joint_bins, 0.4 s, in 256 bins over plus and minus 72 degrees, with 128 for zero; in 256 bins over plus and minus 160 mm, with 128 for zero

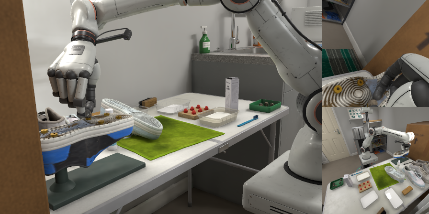R joints -29 31 70 6 104 -137, 505 411 859, -1 4 -100, -61 79 3, 3, tips 24 49 155, 26 82 157, 9 64 90, -14 60 80, -31 59 73. Torso joints 282. Base. Camera -164 844 1072, 66 -71 -24, -73 -68 -3

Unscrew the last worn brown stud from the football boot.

125 142 106 104 161 94 0 128 128 128 128 128 128 128 128 128 128 128 128 128 129 127 128 128 128 128
